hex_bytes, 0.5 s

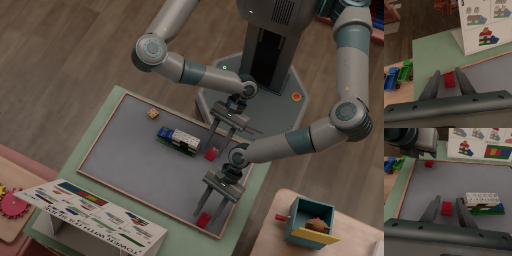R 88 1526 626, -41 68 -61, -83 0 56, 46. L 57 1525 384, -44 68 -58, -80 0 60, 46. Base. Camera 2365, 1 91 42, 100 -1 0

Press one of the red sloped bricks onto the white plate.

74880D8B57FA6817FDA3C800800800800800800A4D800800800
